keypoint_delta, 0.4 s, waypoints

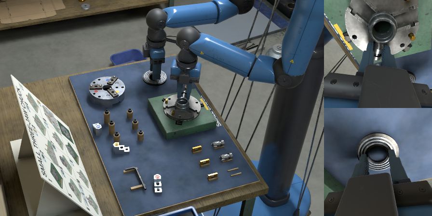R 19 1206 1563, 0 100 0, -18 0 98, 42. L 116 1169 1399, 0 100 0, -99 0 16, 19. Base. Camera 1250, 2 66 75, 100 -4 0

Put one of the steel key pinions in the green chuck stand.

R500499500509501448490500552 L500505500519500497481501503 B500500500
